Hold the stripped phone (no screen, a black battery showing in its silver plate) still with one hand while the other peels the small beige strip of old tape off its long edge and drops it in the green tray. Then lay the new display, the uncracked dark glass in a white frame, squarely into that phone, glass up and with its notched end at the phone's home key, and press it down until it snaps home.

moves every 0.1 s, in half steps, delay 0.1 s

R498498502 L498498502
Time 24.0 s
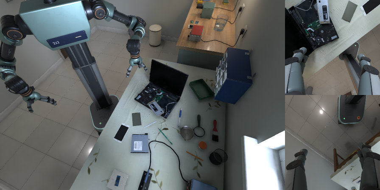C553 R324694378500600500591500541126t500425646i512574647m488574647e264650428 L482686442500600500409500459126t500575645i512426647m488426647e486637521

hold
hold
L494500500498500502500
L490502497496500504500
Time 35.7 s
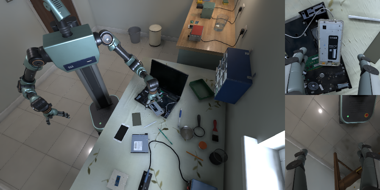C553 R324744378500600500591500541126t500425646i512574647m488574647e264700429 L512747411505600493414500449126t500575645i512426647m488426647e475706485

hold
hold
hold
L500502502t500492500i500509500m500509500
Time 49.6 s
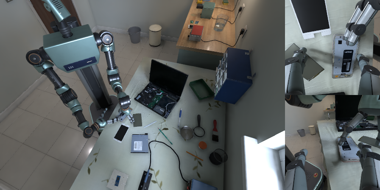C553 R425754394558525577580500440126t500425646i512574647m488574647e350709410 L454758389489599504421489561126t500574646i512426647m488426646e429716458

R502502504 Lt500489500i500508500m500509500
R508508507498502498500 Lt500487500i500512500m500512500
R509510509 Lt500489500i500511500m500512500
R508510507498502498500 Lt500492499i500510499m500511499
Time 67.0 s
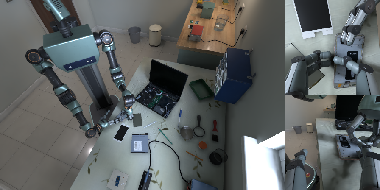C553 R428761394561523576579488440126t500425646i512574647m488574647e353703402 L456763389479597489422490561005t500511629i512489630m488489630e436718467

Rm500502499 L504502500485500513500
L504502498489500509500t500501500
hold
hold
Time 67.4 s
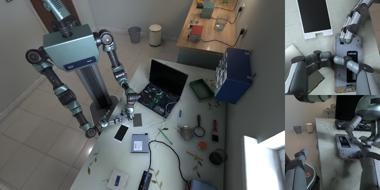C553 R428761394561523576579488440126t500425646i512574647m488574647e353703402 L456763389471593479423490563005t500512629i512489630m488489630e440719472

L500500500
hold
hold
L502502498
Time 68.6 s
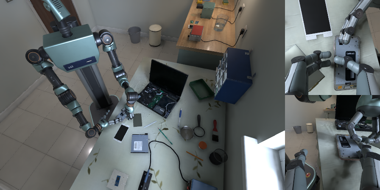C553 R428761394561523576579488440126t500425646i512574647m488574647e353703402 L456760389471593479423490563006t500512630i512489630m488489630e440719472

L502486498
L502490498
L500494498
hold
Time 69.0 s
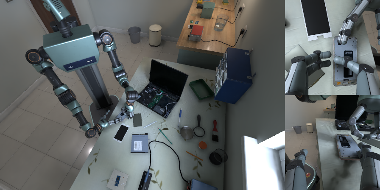C553 R428761394561523576579488440126t500425646i512574647m488574646e353703402 L456757389471593479423490563006t500512630i512489630m488489630e441719472

L502500498t500499500
hold
hold
hold
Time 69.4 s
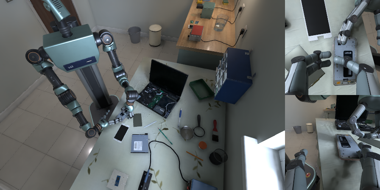C553 R428761394561523576579488440126t500425646i512574647m488574646e353703402 L456756389471593479423490563005t500512629i512489630m488489630e441719472

R496510504 L515496493502498498500
R496498504 L529490484504498494500
R496486502 L546480475505496492500t500501500
R492476499 L558472472505494490500
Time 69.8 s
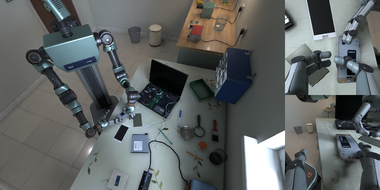C553 R428760395561524576579492439126t500425646i512574647m488575646e352705405 L460755387473594480422491561005t500511629i512489630m488489630e443718469

R482468495506504506500m500501500 L570460471505494488500
R473462492502506504500m500499501 L579452470507492486500
R461458489500510502500 L583446470507490486500
R453456488500512500500 L582444472505488488500
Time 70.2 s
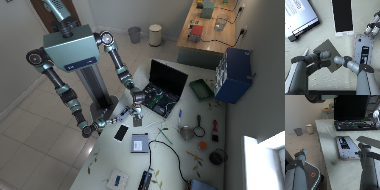C553 R424753392562526574577496436126t500425646i512574647m488575646e349711412 L476746380482597484418495557006t500512630i512489630m488489630e452712460

R445456490502512500500m500499500 L584440476505486488500
R444458494502510500500 L580440482505486488500
R442460496500510500500 L579436486505486488500
R442460496500512500500 L577434490505486490500
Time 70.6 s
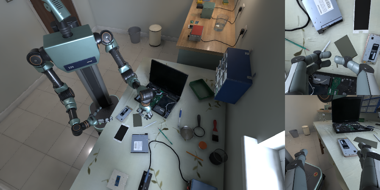C553 R413744390568526568571497430126t500425646i512574647m488574647e338717420 L495734375492599486412500548006t500512630i512489630m488489630e462702450

R440460493500512498500 L579430496503484490500
R444460494500510498500 L574432502503484490500
R442460494500512500500 L578426506503482492500
R442460494500512500500 L575428510500482494500t500499500
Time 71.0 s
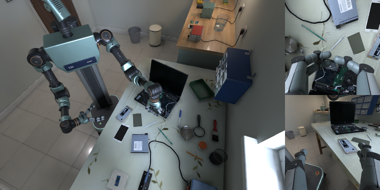C553 R400735388574527561564496424126t500425646i512574647m488574647e326720425 L513719374500599489407504537006t500512630i512489630m488489630e471690444

R442460496500512500500 L573428514500482494500
R442462494500512500500 L573428520500480494500
R444462494500510498500 L570432525498478496500
R442460494498512498500 L574432532496478496500
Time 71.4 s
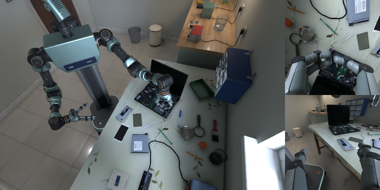C553 R388727386580528554557496418126t500425646i512574647m488574647e310721426 L529703377505599490403507523005t500512629i512489630m488489630e480677442

R444460496498512500500 L573436538496478496500
R444460496500512500500 L575436544496476498500t500501500
R452468496500510500500 L572444550494474500500
R462474497500506500500 L576450556492474497500
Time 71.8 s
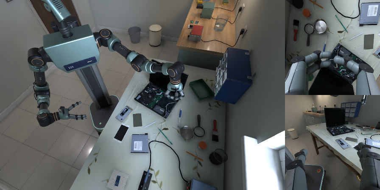C553 R376719385584528546549495413126t500425646i512574647m488574647e289715425 L546690385508599488401509505005t500512630i512489630m488489630e488664443

R472480498500504498500 L577458562490474497500
R482486499500504498500 L573470564490472499500
R490492499 L577480570490470497500
R496498502 L573490570488472497500
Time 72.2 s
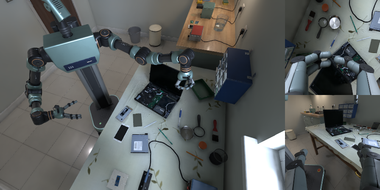C553 R371715384586528543546495412126t500425646i512574647m488574647e277708424 L563682399512598483402509483006t500512630i512489630m488489630e495655450

L573500574486472495500
L572508576488472493500
L572514578489472491500
L566518575489474489500
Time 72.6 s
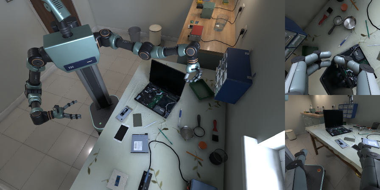C553 R371715384586528543546495412126t500425646i512574647m488574647e276708424 L580683414520595478408510462006t500512630i512489630m488489630e500652461

L564522575489474487500
L564522577491476485500t500499500
L562522579491476483500
L560522579491476481500
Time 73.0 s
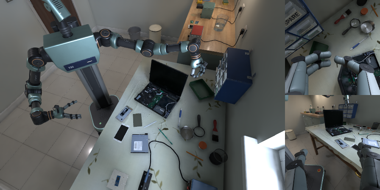C553 R371715384586528543546495412126t500425646i512574647m488574647e276708424 L595688431533591476418515445006t500512630i512489630m488489630e504655472

L560518581494478477500
L560516583496478474500
L554510580496482472500
L552506578496484468500t500501500
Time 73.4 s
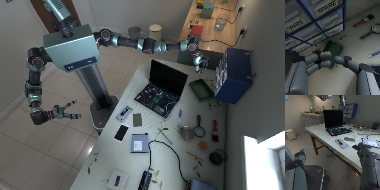C553 R371715384586528543546495412126t500425646i512574647m488574647e276708424 L609692449552583479432525431005t500511629i512489630m488489630e505660485

L547500572497488466500
L540498559497492464500
L529498544499496464500
L518502531501500464500
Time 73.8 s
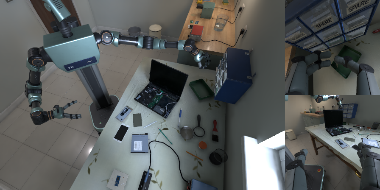C553 R371715384586528543546495412126t500425646i512574647m488574647e276708424 L620693463573566482447539425006t500512630i512489630m488489630e504663501

L510510527501502466500
L506516525498502472500
L508510529498498480500
L510502533499494486500
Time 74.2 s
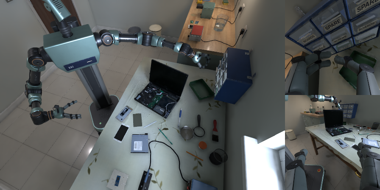C553 R371715384586528543546495412126t500425646i512574647m488574647e276708424 L623695469586548482456550425006t500512630i512489630m488489630e502662513

L510496531501494492500
L506494525500494496500
L503494514t500499500
L500496506500498498500
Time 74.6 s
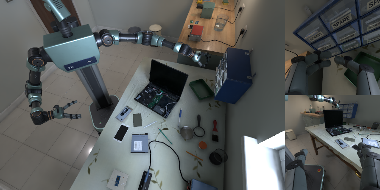C553 R371715384586528543546495412126t500425646i512574647m488574647e276708424 L626695474589543485462552424006t500512630i512489630m488489630e501661515

hold
hold
hold
L496496502
hold
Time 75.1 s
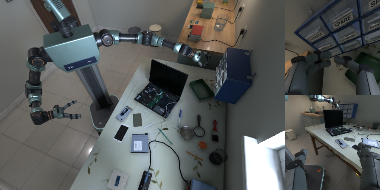C553 R371715384586528543546495412126t500425646i512574647m488574647e276708424 L626695475590542486463553423005t500512629i512489630m488489630e501661515

R496500502 Lt500501500
hold
hold
hold
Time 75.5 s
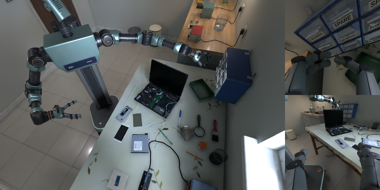C553 R371715384586528543546495412126t500425646i512574647m488574647e276708424 L626695475590542486463553423006t500512630i512489630m488489630e501661515

R496500500 L496498502
R496506500e498508500 L496506502e500510498
R498518502e498520500 L498516502e500522498
R498528502e500532500 L498526502e500534498
R498536500e500538500 L498534500e500540498
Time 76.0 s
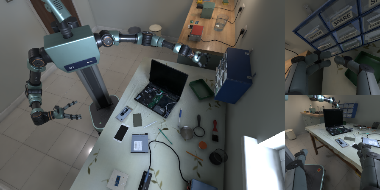C553 R371717384586528543546495412126t500425646i512574647m488574647e276710424 L626697475590542486463553423006t500512630i512489630m488489630e501663515

R498546500e502544502 L496544500e500548498
R498548502e504546504 L496546502e498548496
R498544502e502542502 L496542502e500546498
R498538500e500540500 L498536502e500542498
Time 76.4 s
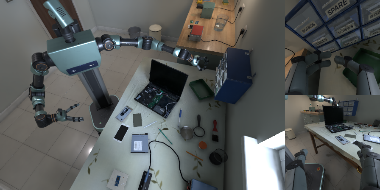C553 R371727384586528543546495412126t500425646i512574647m488574647e276719424 L626707475589542486463553423006t500512630i512489630m488489630e501673515

R498538500e500540500 L498534502e500542498
R498542502e500542500 L496538500t500499499e500544498
R498540502e500542500 L496538500e500542498
R498538502e500540500 L498536502t500499500e500542500
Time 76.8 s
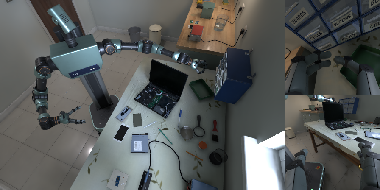C553 R371736384586528543546495411126t500425646i512574647m488574647e277728424 L626716475590542486463553423006t500512629i512489630m488489630e501682515

R498538500e500540500 L498536502e500542498
R498538500e500540500 L496536502e500540500
R498538500e500540500 L496536502e500540500
R498536502e498540500 L498532502e500540498
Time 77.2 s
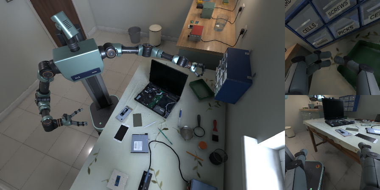C553 R371745384586528543546495411126t500425646i512574647m488574647e277737424 L626725475590542486463553423005t500511629i512489630m488489630e501691515

R498538502e498540500 L498534502t500501500e500542498
R498540500e500540500 L498538500e500544498
R498540500e500540500 L496538500e500542498
R498540500e500540500 L496538502e500540500
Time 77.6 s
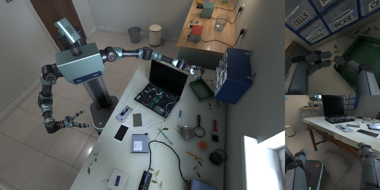C553 R371754384586528543546495411126t500425646i512574647m488574647e277746424 L626734475590542486463553423005t500512629i512489630m488489630e501700515

R498538502e500540500 L498534502e500540500
R498536502e498540500 L498534502e500542498
R498536502e498540500 L498536502e500540500
R498534500e498538498 L498530502e500536502
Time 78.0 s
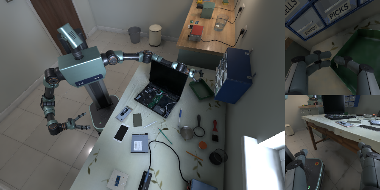C553 R371763384586528543546495412126t500425646i512574647m488574647e276755424 L626743475590542486463553423006t500512629i512489630m488489630e501709515

R498526500e494534496 L496522500e502530502
R498512500e496520496 L496510500
hold
R498500502
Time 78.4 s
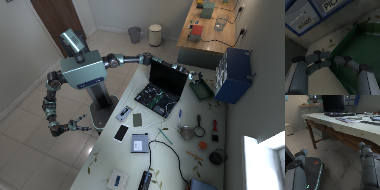C553 R371769384586528543546495412126t500425646i512574647m488574647e276762424 L626748474590542486463552423006t500512629i512489630m488489630e501715516

hold
hold
hold
Lt500506500i500494500m500494500
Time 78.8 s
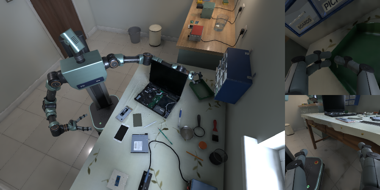C553 R371769384586528543546495412126t500425646i512574647m488574647e276762424 L626748475590542486463553423006t500512629i512489630m488489630e501714516

Lt500516501i500485500m500485500
Lt500527501i500478503m500478503
Lt500531507i500474514m500474514
Lt500539512i500478514m500478514
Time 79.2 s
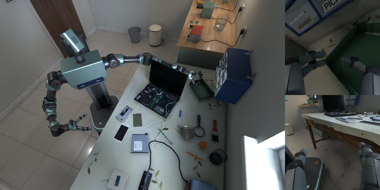C553 R371769384586528543546495412126t500425646i512574647m488574647e276762424 L626748475590542486463553423041t500532631i512473633m488473633e501714516

Lt500532511i500486510m500486510
Lt500519506i500492504m500491504
Lt500503503i500496502
Lt500491502
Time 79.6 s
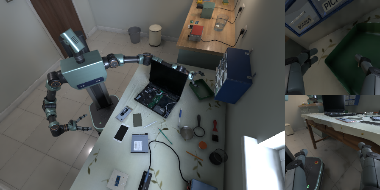C553 R371769384586528543546495412126t500425646i512574647m488574647e276762424 L626748475590542486463553423097t500567644i512454646m488453646e501714516

Lt500488502m500499501
Lt500487501
Lt500489500
Lt500491499
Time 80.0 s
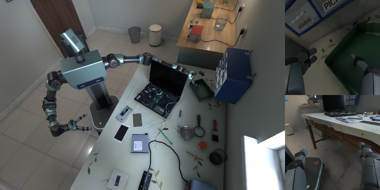C553 R371769384586528543546495412126t500425646i512574647m488574647e276762424 L626748475590542486463553423085t500554646i512452646m488451647e501714516

Lt500493500
Lt500495500
hold
hold
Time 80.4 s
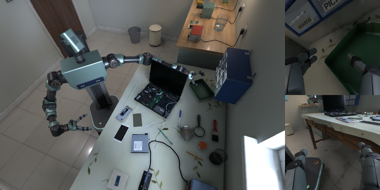C553 R371769384586528543546495412126t500425646i512574647m488574647e276762424 L626748475590542486463553423077t500546645i512452646m488452647e501714516

hold
Lt500501500
Lt500502500
L498498502
L498502504500498502500t500502500
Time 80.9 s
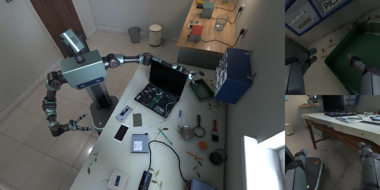C553 R371769384586528543546495412126t500425646i512574647m488574647e276762424 L626748475590542486463553423077t500546645i512452646m488452647e501714516

L498506506498498502500t500502500
L497506508498498502500t500502500
L497506508498498502500t500502500
L498506506498498502500t500502500
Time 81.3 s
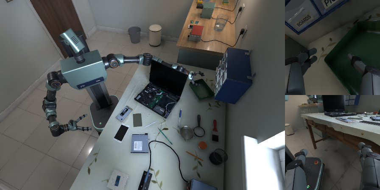C553 R371769384586528543546495412126t500425646i512574647m488574647e276762424 L626750476589543487463552423079t500548645i512452646m488452647e501715515

L498506506498498502500
L499506508498498502500
L499506508498498502500
L498506506498498502500
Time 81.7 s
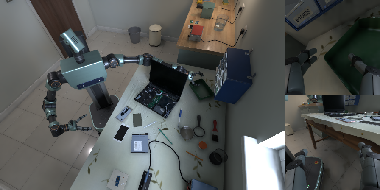C553 R371769384586528543546495412126t500425646i512574647m488574647e276762424 L626752477589545487464550421080t500549645i512452646m488452647e501716515

L497506508498498502500
L497506508498498502500
L498506506
L498504506498498502500
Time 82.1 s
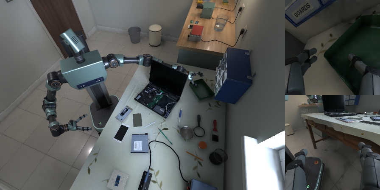C553 R371769384586528543546495412126t500425646i512574647m488574647e276762424 L626754478588546488464548420081t500550645i512452646m488452647e501717514

hold
hold
Lt500499501
hold
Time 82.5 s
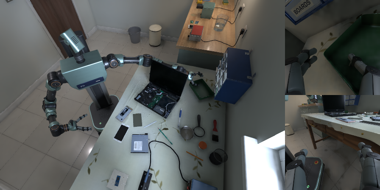C553 R371769384586528543546495412126t500425646i512574647m488574647e276762424 L626755479588546488464547419081t500550645i512452646m488452647e501717514

L498500502
hold
hold
Lt500500499
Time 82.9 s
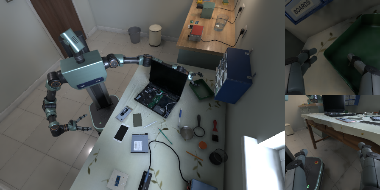C553 R371769384586528543546495412126t500425646i512574647m488574647e276762424 L626755479588546488464546419079t500548646i512452646m488452647e501717514

Lt500501499
hold
hold
L498500500
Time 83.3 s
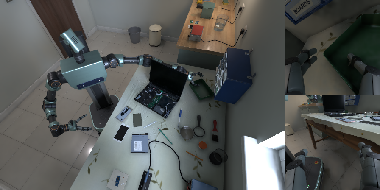C553 R371769384586528543546495412126t500425646i512574647m488574647e276762424 L626755479588546488464546419079t500548645i512452646m488452647e501717514

L500500498
L502500496
L504498494t500502500
L505500492
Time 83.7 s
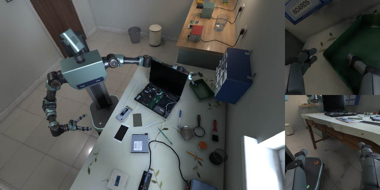C553 R371769384586528543546495412126t500425646i512574647m488574647e276762424 L626755478588547488464546419079t500548645i512452646m488452647e501719513

L503500492
L502500494t500503501
L504498494t500504501
L502498494
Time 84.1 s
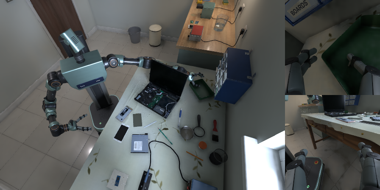C553 R371769384586528543546495412126t500425646i512574647m488574647e276762424 L627755477588547488464546419078t500547645i512452646m488452647e501720510

Lt500504500
L500500500
Lt500505500
hold
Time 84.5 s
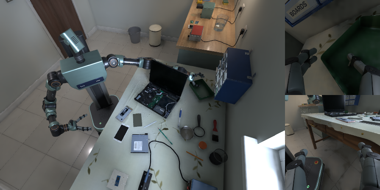C553 R371769384586528543546495412126t500425646i512574647m488574647e276762424 L628755476588547488464546419079t500548646i512452646m488452647e501721508

L498496500
L498486502t500505499
L498478504
L493474508500500498500
